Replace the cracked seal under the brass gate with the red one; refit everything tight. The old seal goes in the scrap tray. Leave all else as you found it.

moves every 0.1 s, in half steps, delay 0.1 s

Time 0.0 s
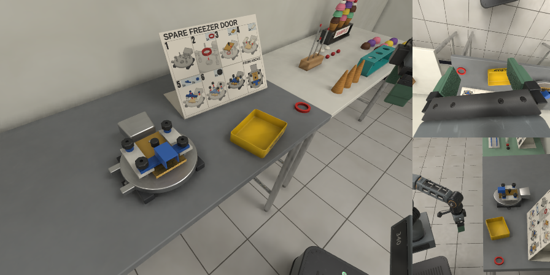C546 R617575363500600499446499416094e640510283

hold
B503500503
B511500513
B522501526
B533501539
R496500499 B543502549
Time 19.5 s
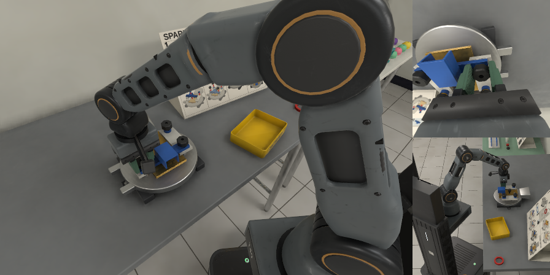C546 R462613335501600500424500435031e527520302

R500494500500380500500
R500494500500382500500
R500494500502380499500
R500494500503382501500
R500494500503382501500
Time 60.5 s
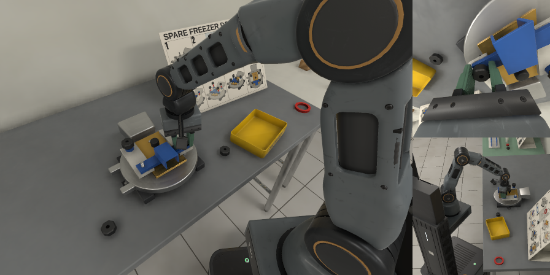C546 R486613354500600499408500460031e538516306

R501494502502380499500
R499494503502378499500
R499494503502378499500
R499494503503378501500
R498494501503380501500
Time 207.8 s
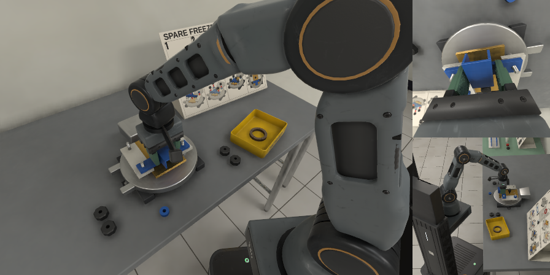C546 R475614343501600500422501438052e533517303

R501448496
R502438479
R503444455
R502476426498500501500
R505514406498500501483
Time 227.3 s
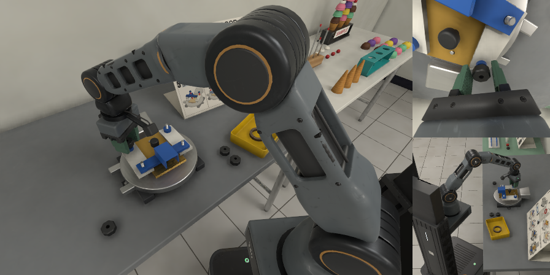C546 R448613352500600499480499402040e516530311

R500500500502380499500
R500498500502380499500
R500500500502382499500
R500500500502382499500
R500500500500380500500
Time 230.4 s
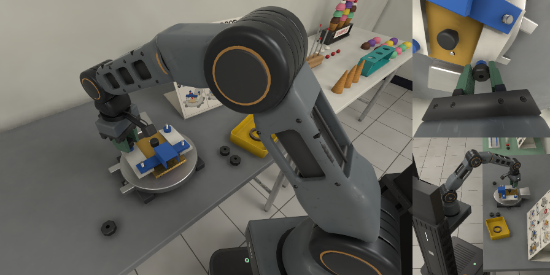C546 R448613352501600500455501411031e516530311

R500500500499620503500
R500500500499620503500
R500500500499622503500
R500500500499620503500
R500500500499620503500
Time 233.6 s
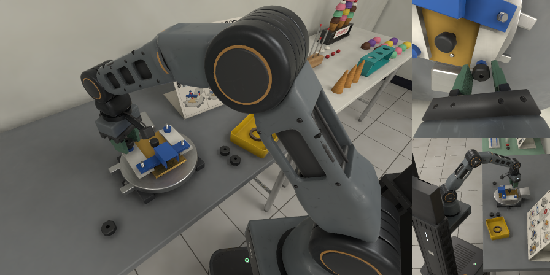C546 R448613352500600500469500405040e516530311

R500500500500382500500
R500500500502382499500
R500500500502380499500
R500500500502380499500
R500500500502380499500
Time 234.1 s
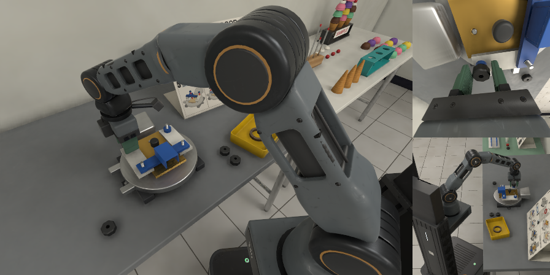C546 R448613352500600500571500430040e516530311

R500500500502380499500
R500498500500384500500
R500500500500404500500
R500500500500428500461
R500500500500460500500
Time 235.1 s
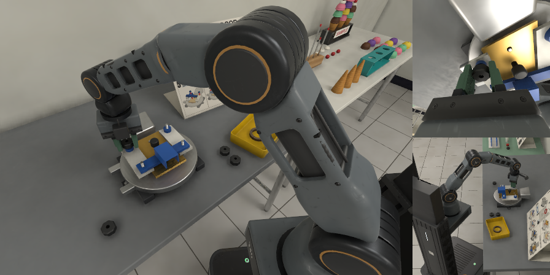C546 R448613352500600499594500534031e516530312

R500500500500550500500
R500500500500594500500
R500500500498616501500
R500500500498618501500
R500500500498620501500
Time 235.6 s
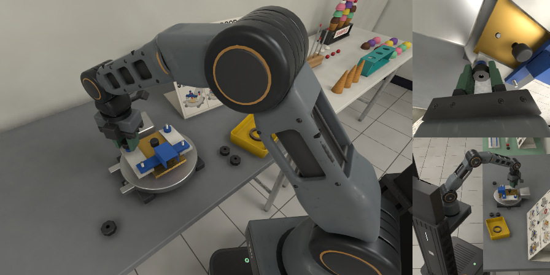C546 R448613352500600500594500466031e516530311

R500500500498622501500
R500500500498620501500
R500500500498620501500
R500500500498620501500
R500500500498620501500
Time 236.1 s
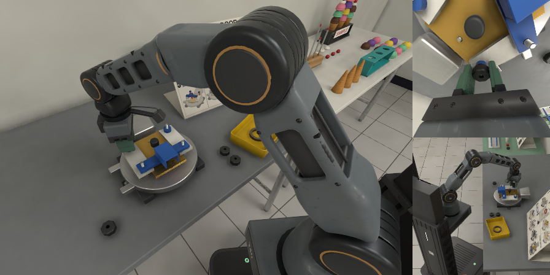C546 R448613352500600500510500400031e516530311

R500500500498620501500
R500500500499620503500
R500500500499620503500
R500500500499622503500
R500500500499620503500
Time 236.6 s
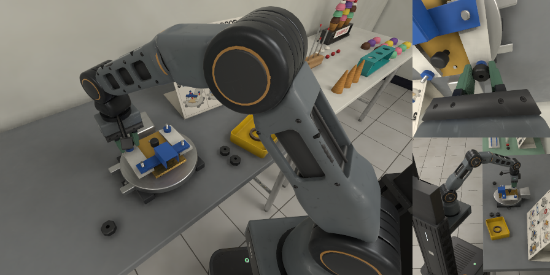C546 R448613352501600500414501448031e515530311

R500500500499620503500
R500500500499620503500
R500500500499620503500
R500500500499620503500
R500500500501620502500
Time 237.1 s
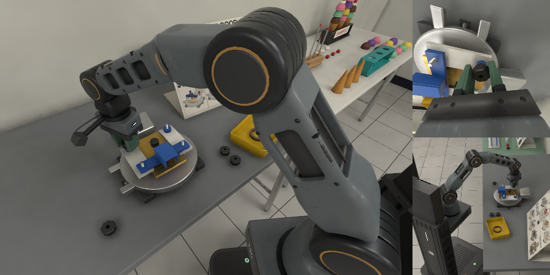C546 R448613352501600500411501545031e515530312

R500500500501620502500
R500500500501612502500
R500500500501572502500
hold
hold
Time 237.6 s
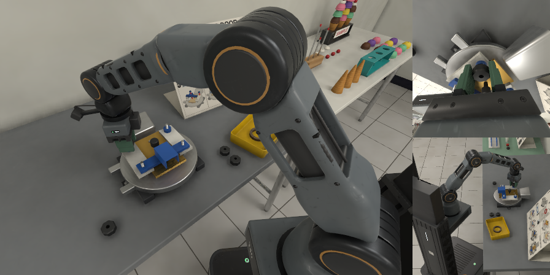C546 R448614352500600500488501599031e515530312

hold
R500500500500500500514
R500500500500500500509
hold
hold
R500500500500474500500
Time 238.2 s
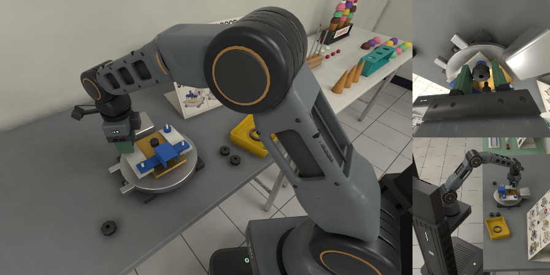C546 R448614352500600500488500599040e515530312

R500500500500426500500
R500500500500392500500
R500500500500384500500
R500500500502380499500
R500500500503380501500
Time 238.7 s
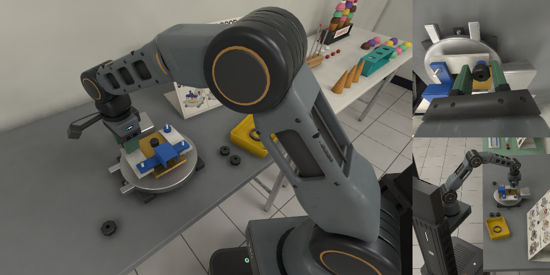C546 R448614352500600500420501561040e515530312

R500498500500382500500
R500498500500380500500
R500500500500380500500
R502500499502380499500
R500500500502380499500
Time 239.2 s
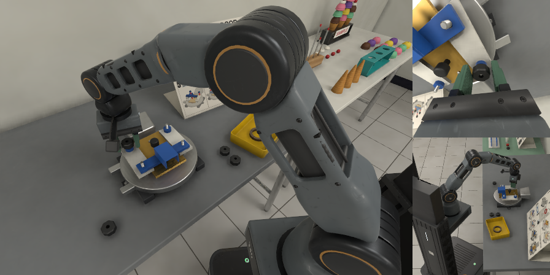C546 R448613352500600500406500465040e516530311

R500500500500382500500
R500502500500380500500
R500500500502380499500
R500500500502382499500
R500500500502380499500
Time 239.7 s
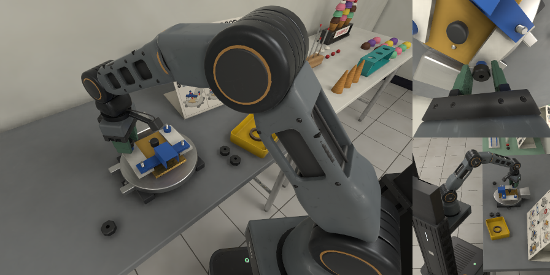C546 R448613352500600500502500400040e516530312

R500500500502382499500
R500500500502382499500
R500500500500380500500
R500500500500380500500
R500500500502394499500
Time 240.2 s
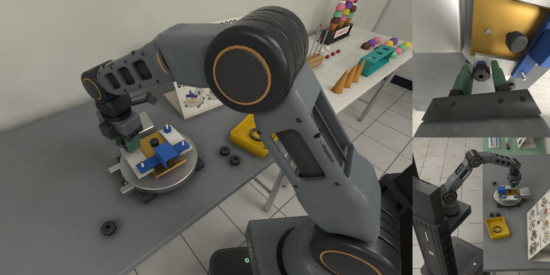C546 R448614352500600499591500458040e516530312

R500500500502416499500
R500500500500444500461
R500500500500474500500
hold
hold
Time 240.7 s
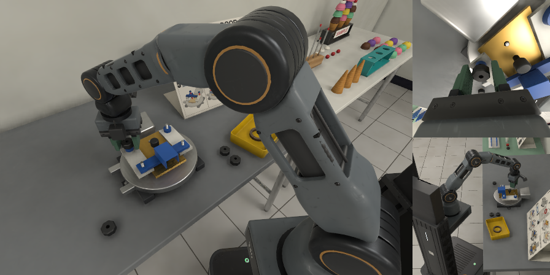C546 R448614352500600500599500512040e516530312

hold
hold
hold
hold
R500500500500528500500
R500500500500574500500
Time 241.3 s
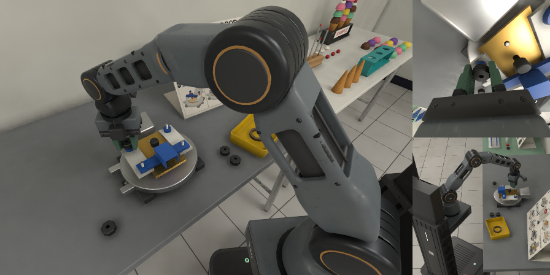C546 R448614352500600500599500512031e516530311

R500500500498608501500
R500500500498618501500
R500500500498620501500
R500500500498620501500
R500500500498620501500
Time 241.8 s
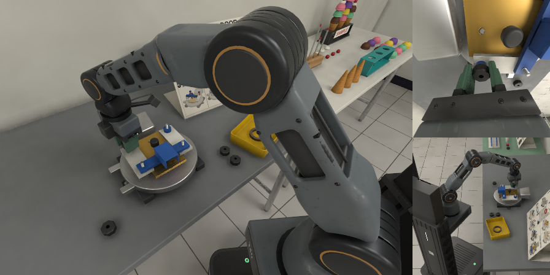C546 R448614352500600500569500428031e516530311

R500500500498620501500
R500500500498618501500
R500500500498620501500
R500500500499620503500
R500500500499620503500
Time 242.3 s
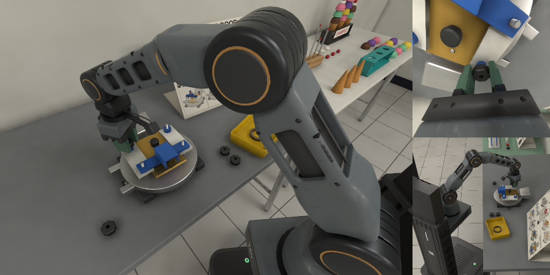C546 R448614352501600500465501406031e515530311

R500500500499620503500
R500500500499620503500
R500500500499620503500
R500500500499622503500
R500500500499620503500
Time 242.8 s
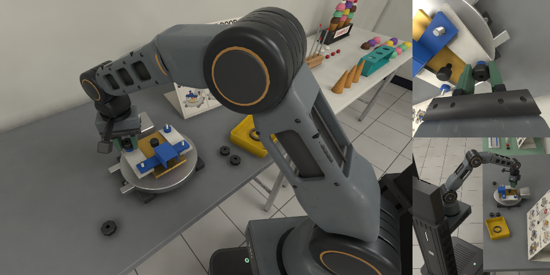C546 R448614352501600500402501480031e515530311

R500500500499620503500
R500500500499620503500
R500500500501620502500
R500500500501620502500
R500500500501622502500
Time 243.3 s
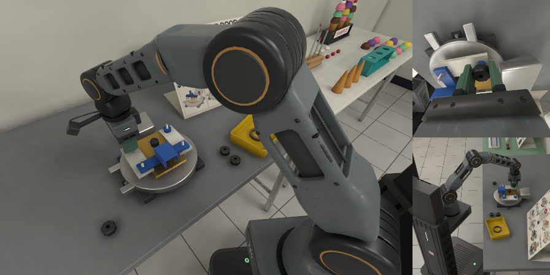C546 R448614352501600500439501579031e515530312

R500500500501594502500
R500500500500550500500
R500500500500516500500
hold
hold
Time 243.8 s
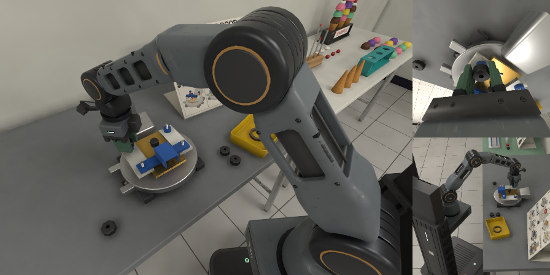C546 R448614352500600500510500600031e516530312

R500500500500502500515
R500500500500502500510
hold
hold
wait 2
R500486500500496500500
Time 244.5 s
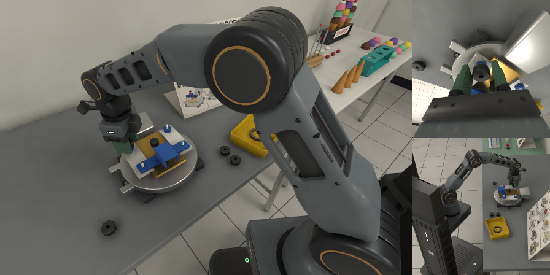C546 R448614352500600500511500599041e516530312

R502464499500490500500
R500454485500470500500
R498458461500440500500
R495474437500416500500
R495496422502404499500
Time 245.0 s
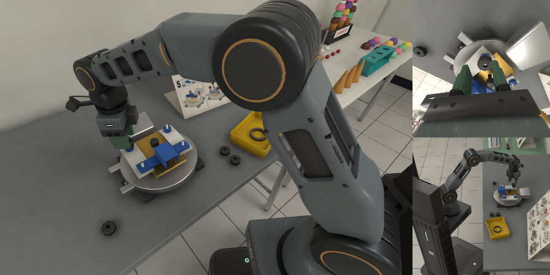C546 R448606348500600500487500599041e518527309

R494514418502402499500
R493522416500400500500
R494526418500400500500
R494532418500398500500
R494536420500398500500
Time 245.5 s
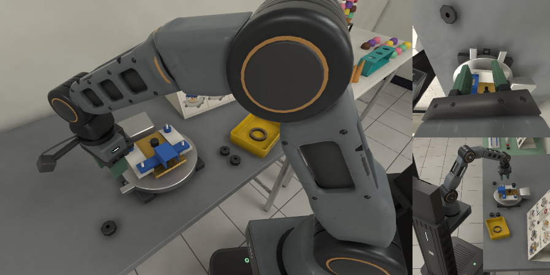C546 R447609326500600500413500549041e520523299

R495538422500398500500
R496542426499400498500
R496546432499404498500
R495542451500424500500
R498536473500452500500
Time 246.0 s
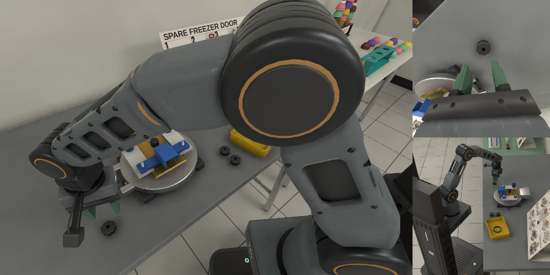C546 R446620306500600500409501459041e516524293

R499524490498478501500
R499512498498492501500
R500502500
hold
hold
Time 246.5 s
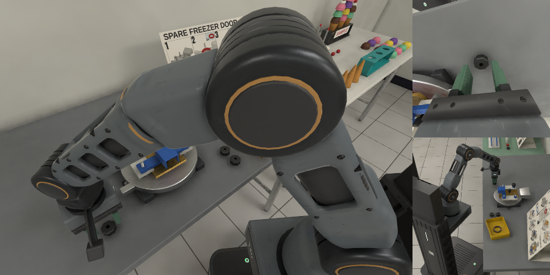C546 R445625302500600500421500439041e514526292

hold
R500518500500498500500
R500536500500494500500
R500542500
R500536500
R500520500
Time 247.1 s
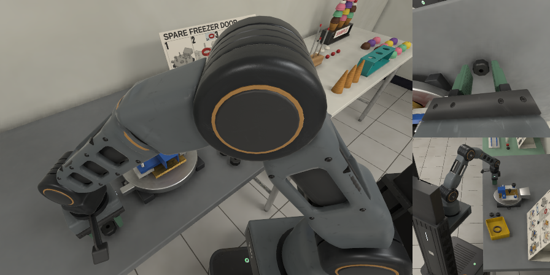C546 R445631302500600499423500437041e511528292

hold
hold
R500500500500500500460
hold
hold
hold
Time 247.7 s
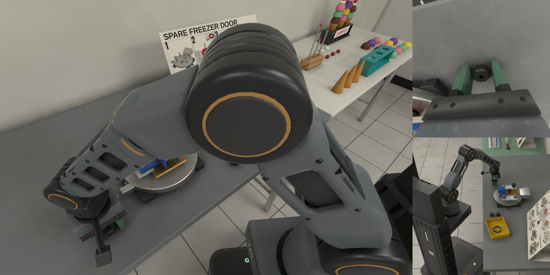C546 R445634302500600499423500437037e510529292

hold
hold
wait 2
R503482503500478500500
R504464507500452500500
R509456514502426499500
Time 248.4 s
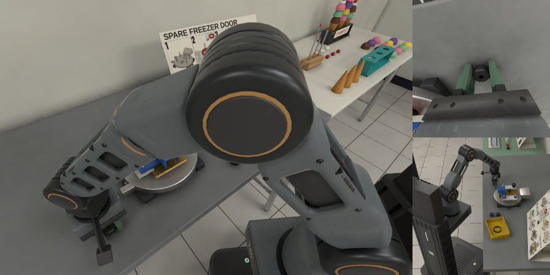C546 R445633302500600499424500435031e511528292

R511458522502410499500
R515462529500402500500
R516462533500400500500
R516464533502398499500
R517466535502398499500
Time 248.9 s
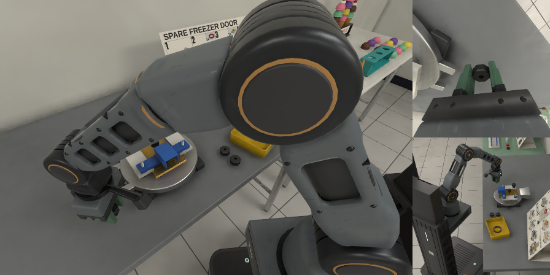C546 R449621308500600499500499400031e518523294

R518468536500400500500
R520468538500400500500
R519470536502400499500
R519472536502400499500
R519472540502400499500
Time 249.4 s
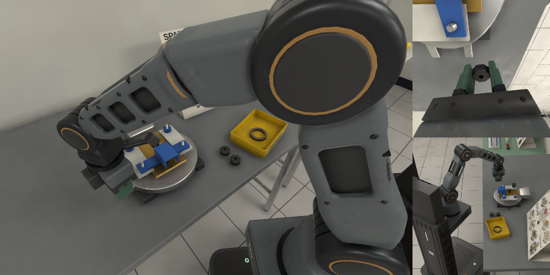C546 R454612318500600500581500441031e524520296

R519474540502398499500
R521476542500398500500
R521480542500400500500
R521488542502400499500
R518500538502406499500
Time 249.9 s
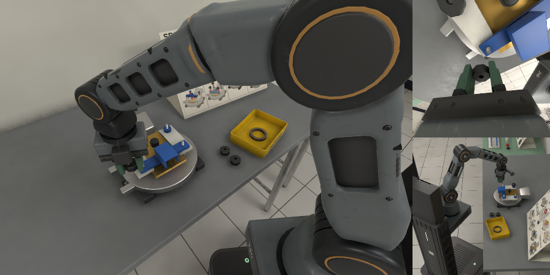C546 R458606328500600499597500522031e529518298

R513514527500430500500
R506522513500458500500
hold
R500506500
R500502500500500500500
